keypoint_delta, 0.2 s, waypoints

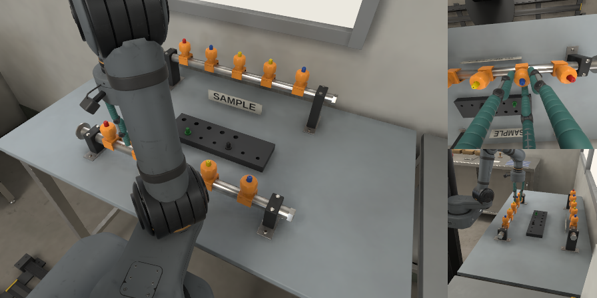R -211 493 519, 0 100 -1, -98 0 -20, 37. Base. Camera 600, 0 71 70, 100 -1 0

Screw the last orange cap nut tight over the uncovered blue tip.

R500500501495500475505500525 B500500500
